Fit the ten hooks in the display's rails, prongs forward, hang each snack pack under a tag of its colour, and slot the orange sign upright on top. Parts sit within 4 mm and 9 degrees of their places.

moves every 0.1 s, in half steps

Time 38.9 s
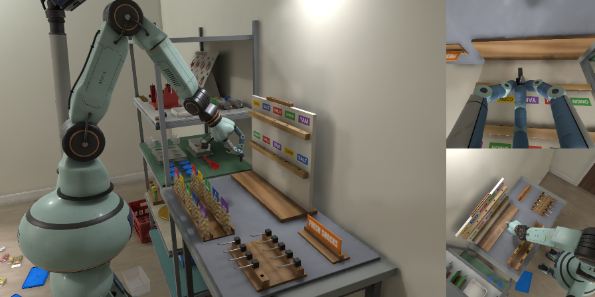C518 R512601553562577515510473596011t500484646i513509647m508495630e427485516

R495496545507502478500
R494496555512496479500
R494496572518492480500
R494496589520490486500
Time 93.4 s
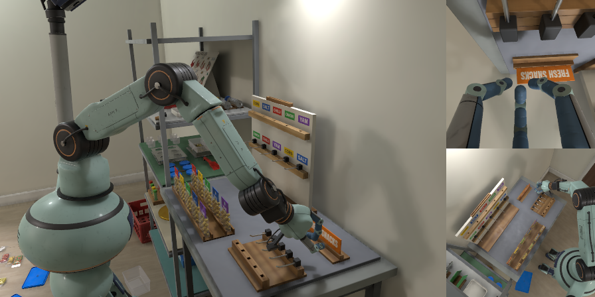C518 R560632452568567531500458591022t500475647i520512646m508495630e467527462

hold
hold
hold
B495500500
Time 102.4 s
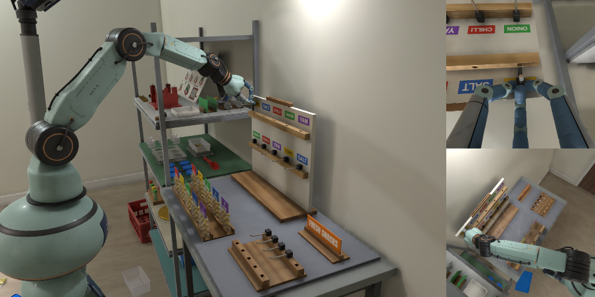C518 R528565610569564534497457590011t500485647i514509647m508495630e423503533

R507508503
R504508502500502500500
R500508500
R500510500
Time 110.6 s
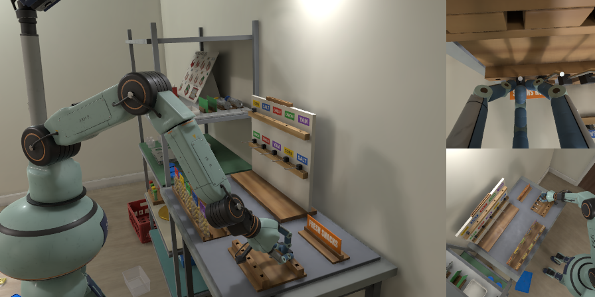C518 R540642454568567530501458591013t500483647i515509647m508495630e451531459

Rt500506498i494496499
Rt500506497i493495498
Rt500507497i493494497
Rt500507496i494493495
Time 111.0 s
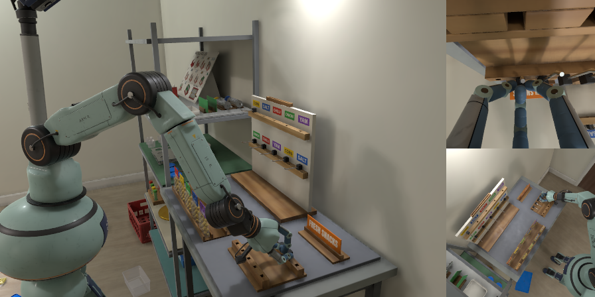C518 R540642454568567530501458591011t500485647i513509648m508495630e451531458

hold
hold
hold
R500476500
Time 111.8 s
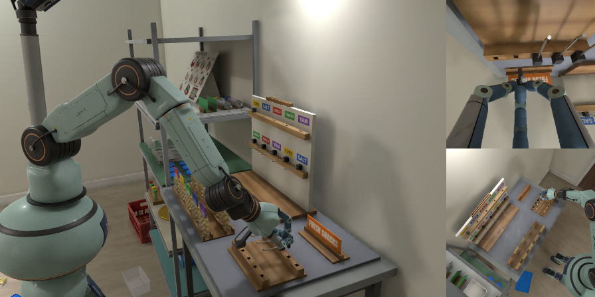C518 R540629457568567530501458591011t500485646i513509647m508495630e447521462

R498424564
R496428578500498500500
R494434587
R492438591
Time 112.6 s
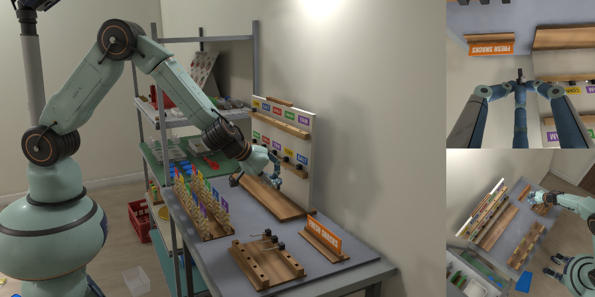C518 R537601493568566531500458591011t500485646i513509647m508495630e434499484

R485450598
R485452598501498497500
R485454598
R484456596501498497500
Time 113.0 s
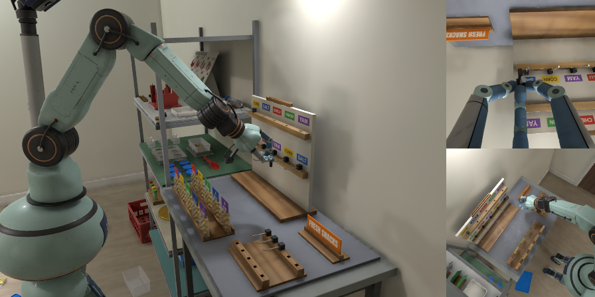C518 R534591514569565531498458591011t500485646i513509647m508495630e426493494

R483456599502498496500
R482458597502498496500
R483458599501500494500
R483456602
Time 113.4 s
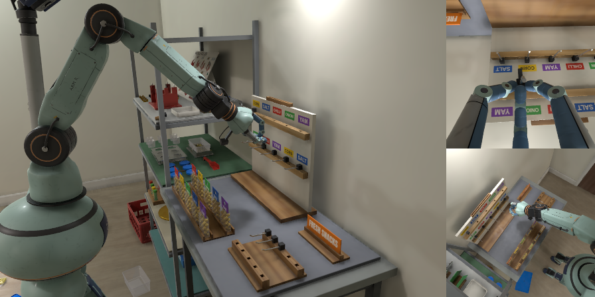C518 R530581536571563532496458591011t500485646i513509647m508495630e419489501

R483458602501500497500
R484460601
R484460601
R485462602499498503500
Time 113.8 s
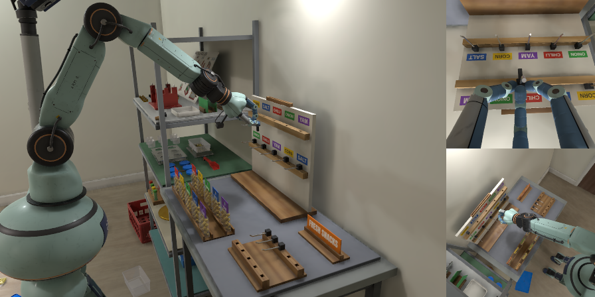C518 R526572558572562532496458591011t500485646i513509647m508495630e415488508

R490464602499496503500
R499466600501494504500
R508470596502494506500
R521482580
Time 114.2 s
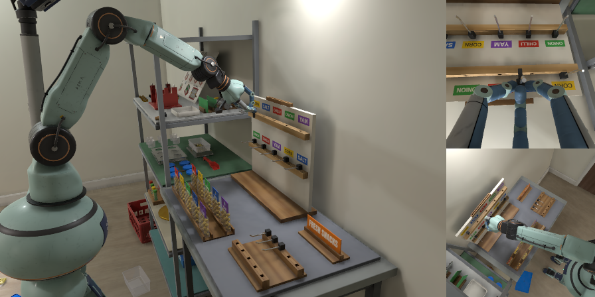C518 R526565579569564534495458590011t500485646i513509647m508495630e416490516

R535492561
R543500541
R540504523
R524502510
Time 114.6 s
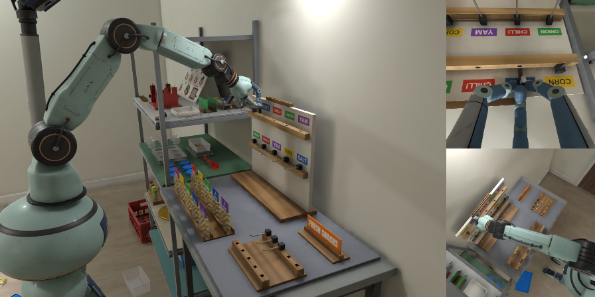C518 R534564589568565534495458590011t500485646i513509647m508495630e423497522

R509500503
hold
hold
R502500499
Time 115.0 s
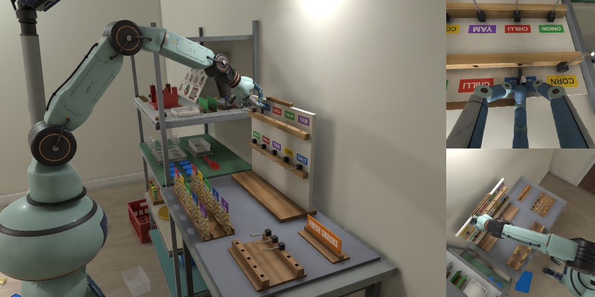C518 R535564590569564535494457590011t500485646i513509647m508495630e424498522

R506504501
R507506503503500501500
R508508504
R507508503
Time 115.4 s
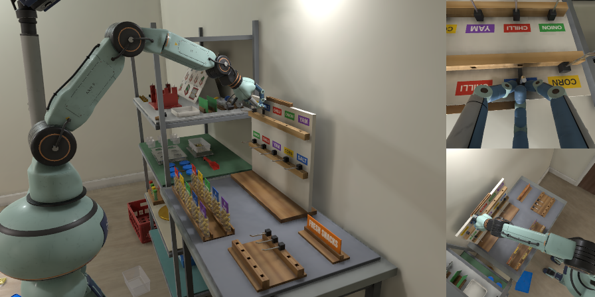C518 R537566590568564535495456590011t500485646i513509647m508495630e425499523

R503510501
R500510500
R500512500
R500512500
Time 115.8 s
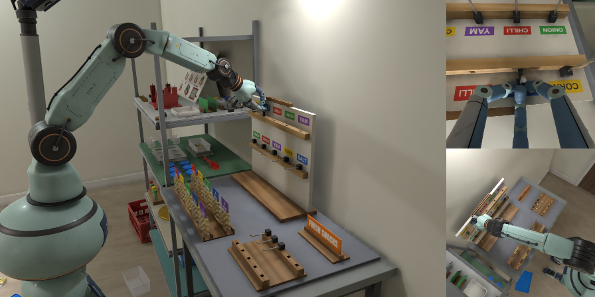C518 R537568590568564535495456590011t500485646i513509647m508495630e426500523

R500510500
R500510500
R500510500
R500512500
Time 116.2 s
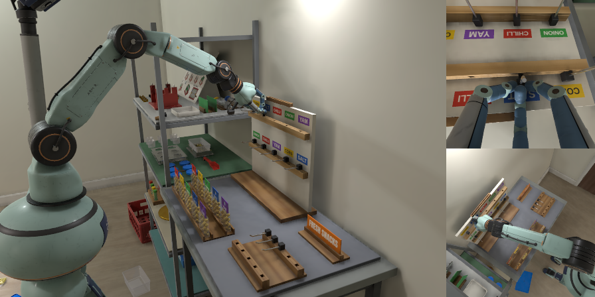C518 R537570590568564535495456590011t500485646i513509647m508495630e426501523

R500512500
R500508500
R500504500
hold
hold
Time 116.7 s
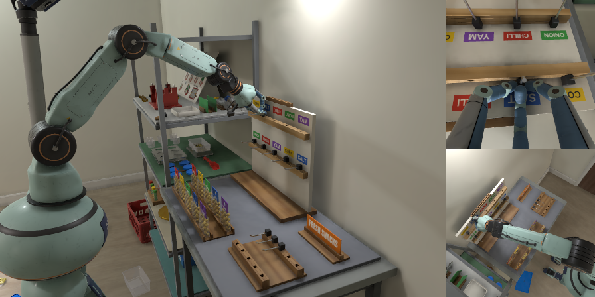C518 R537572590568564535495456590011t500485646i513509647m508495630e427501524

hold
Rt500488499i508505500
Rt500491497i507504499
Rt500491497i507504499
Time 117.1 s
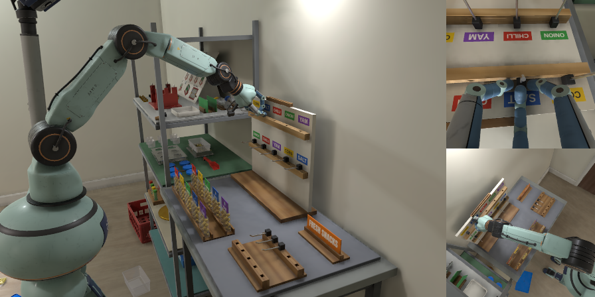C518 R537572590568564535495456590020t500477644i518512646m508495630e427501524

Rt500495500i504502500
Rt500498503i501500501
Rt500500503i500499501
Rt500502502i499498501
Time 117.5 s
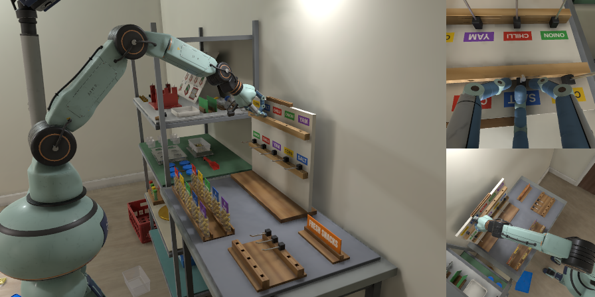C518 R537572590568564535495456590023t500475646i520512647m508495630e427501524

hold
hold
hold
R487482495
R472462488
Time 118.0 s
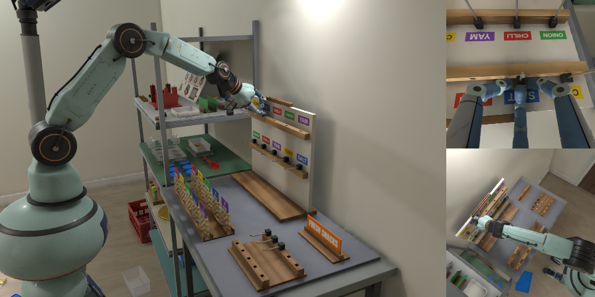C518 R535569590568564535495456590022t500475647i520512647m508495630e426500523

R464456476
R466466465
R473482450498502501500
R481500438499504498500
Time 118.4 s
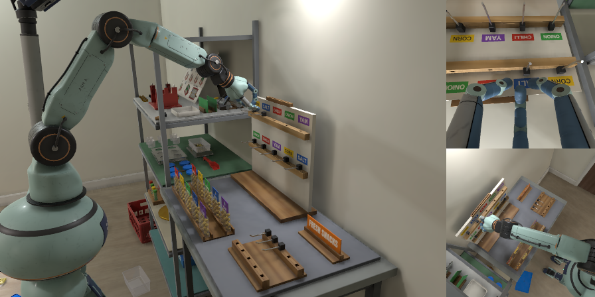C518 R528563581569564535495456590022t500475647i520512647m508495630e418492517

R487518421498504497500
R491532409498504497500
R498544402499504498500
R501548407499504498500
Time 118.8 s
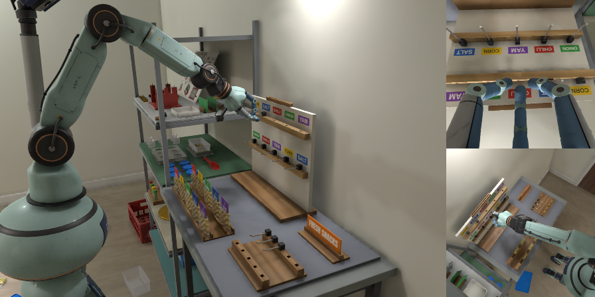C518 R527571561571562532497457590022t500475647i520511647m508495630e415488510

R504542424
R503530447500500500500
R503526454
R503526454
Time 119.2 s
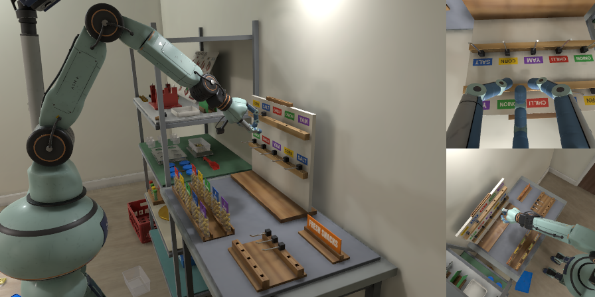C518 R527578549572562532497457590022t500475647i520511647m508495630e416488506

R505536441499498503500
R509548421501498504500
R510558408499500506500
R510560408499500506500
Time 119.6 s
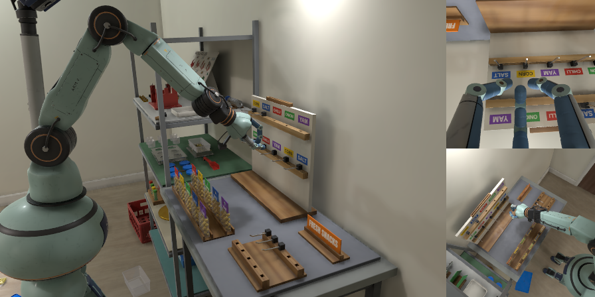C518 R529589532570564532497457590022t500475647i520511647m508495630e421490501

R508560409
R510558408499500503500
R510560406499502503500
R510562406499502503500
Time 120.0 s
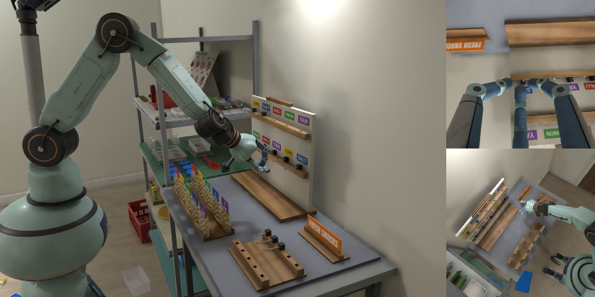C518 R531602512568566532499457590022t500475647i520511647m508495630e430496494

R510560408499502503500
R508558409
R509560407498502501500
R509560407
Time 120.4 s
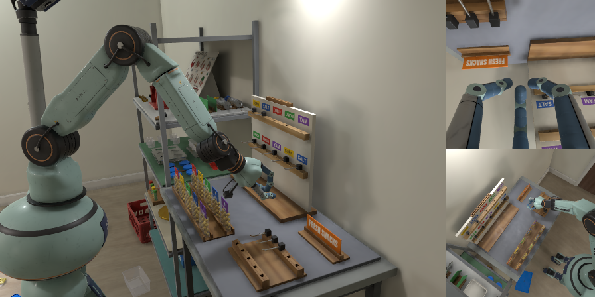C518 R533615492567567531500458591022t500475647i520511647m508495630e438503484

R507558405
R504556407
R503552413
R504546422
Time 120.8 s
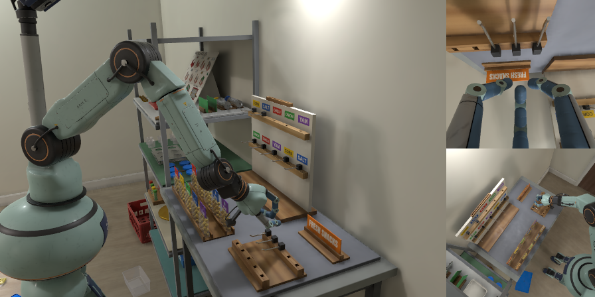C518 R534627472567567531500458591022t500475647i520511647m508495630e445513471

R503538434
R501528448498502501500
R500516468
hold
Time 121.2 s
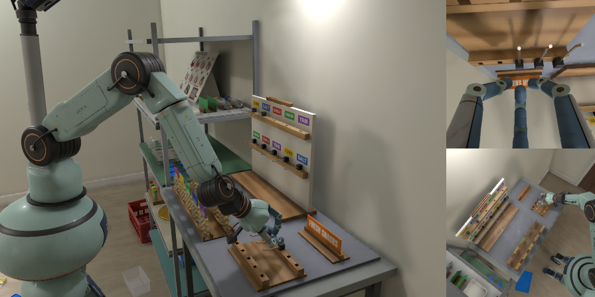C518 R534632463567567530501458591022t500475647i520511647m508495630e447519464

hold
hold
hold
hold
R504514502501500497500
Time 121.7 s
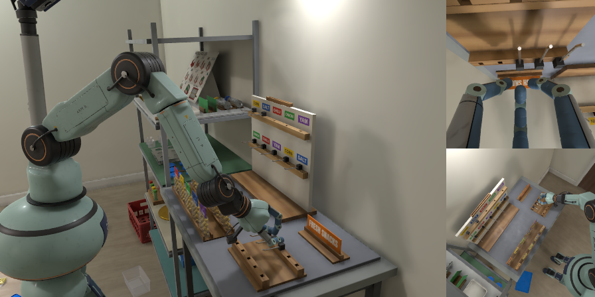C518 R534632463567567530501458591022t500475647i520511647m508495630e447519464

R508528504501502497500
R508536504
R507532503
R503528501
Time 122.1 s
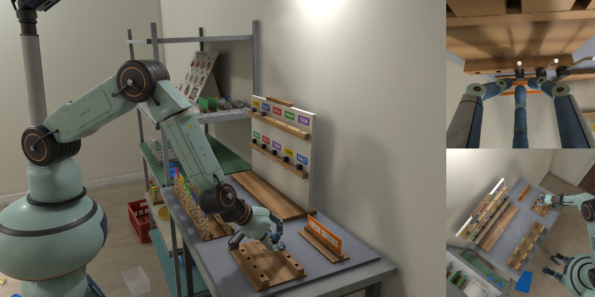C518 R536639464568567530501458591022t500475647i520511647m508495630e450525464

R503522501
hold
hold
R500500500
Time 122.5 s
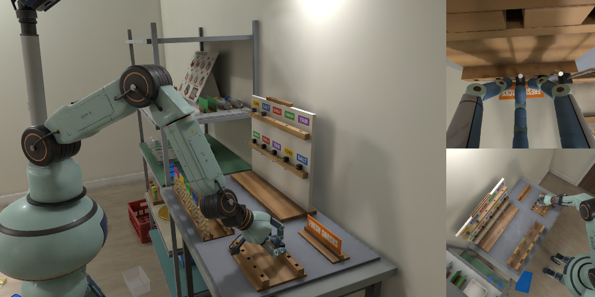C518 R536641464568567530501458591022t500475647i520511647m508495630e451527464

hold
Rt500509500i494496500
hold
hold
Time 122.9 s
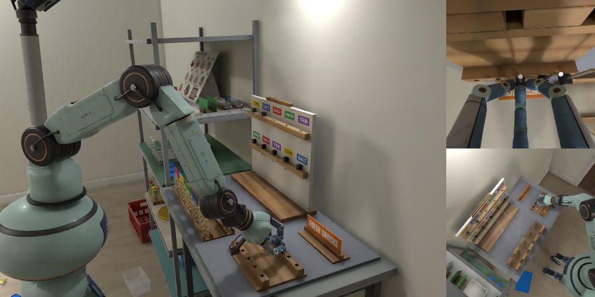C518 R536642464568567530501458591013t500483647i515509647m508495630e451527464

hold
Rt500503499i496498498
Rt500505499i495497498
Rt500506498i494496497
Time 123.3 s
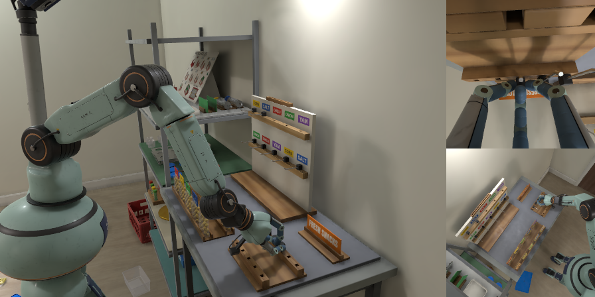C518 R536642464568567530501458591012t500484647i514509647m508495630e451527464

Rt500506498i493495496
Rt500506497i493494496
Ri493492496
hold
hold
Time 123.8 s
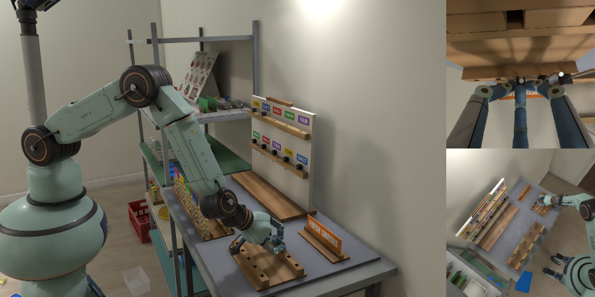C518 R536642464568567530501458591011t500485647i513509647m508495630e451527464

R500476500
R499452503
R500438510
R503432522
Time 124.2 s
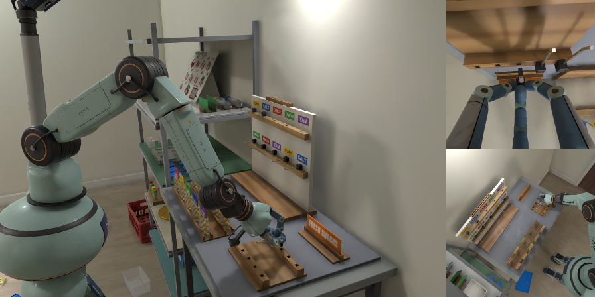C518 R536633464569567530501458591011t500485647i513509647m508495630e448521465

R506428540500498500500
R505426557
R504428570
R503432578
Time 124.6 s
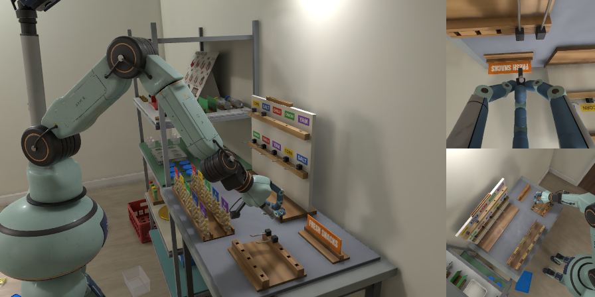C518 R537617476568567530501458591011t500485647i513509647m508495630e442509474

R503434583502498499500
R501436587
R500438588501498497500
R497442587501498497500
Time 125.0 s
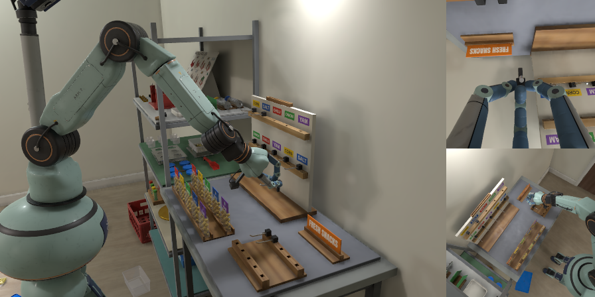C518 R537603494569566531499458591011t500485647i513509647m508495630e435500485

R497444587501498497500
R495444588501498494500
R493444592500500493500
R492446591500502493500
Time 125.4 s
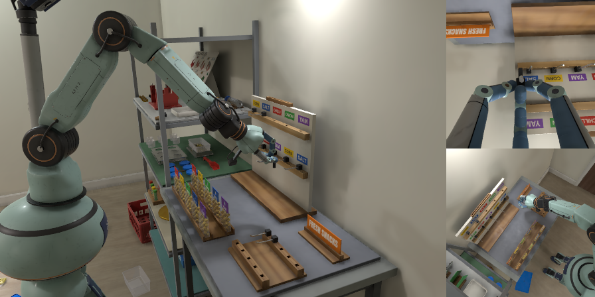C518 R536591514571563531497458591011t500485647i513509647m508495630e428494493

R492446591500502493500
R492448588497504492500
R493452585497504495500
R493458578496504498500
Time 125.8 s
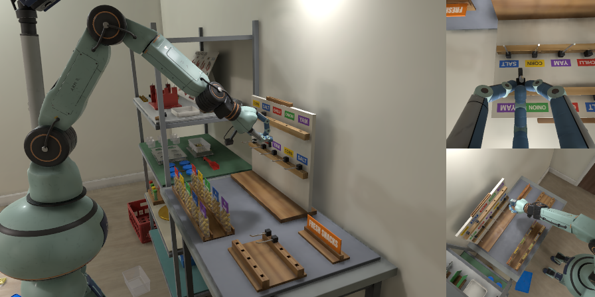C518 R535580533575560528498460591011t500485647i513509647m508495630e421490501

R493460571496504501500
R494464565498502504500
R498464567499500506500
R499464569501496509500
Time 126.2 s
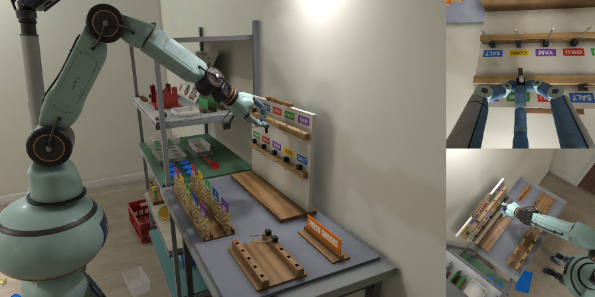C518 R533571547574562525501462592011t500485647i513509647m508495630e417489506

R503464578506490508500
R509464584508484509500
R522474570508488504500
R533486555506494501500
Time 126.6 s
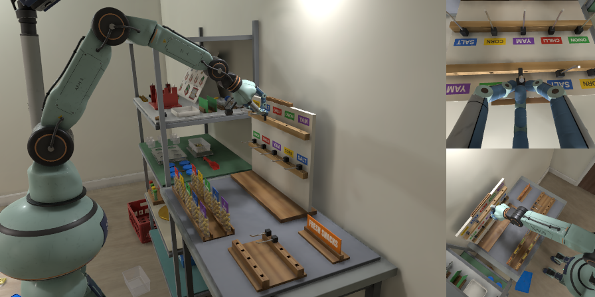C518 R536564564569565533496458591011t500485647i513509647m508495630e420491510

R539498536
R538502523
R522502511
R508500504
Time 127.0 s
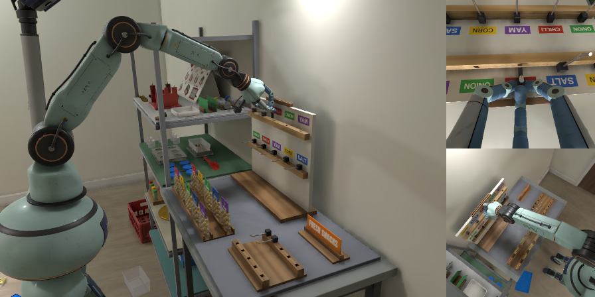C518 R543564569568565534495457590011t500485647i513509647m508495630e426496514

hold
hold
hold
R503502501499500498500
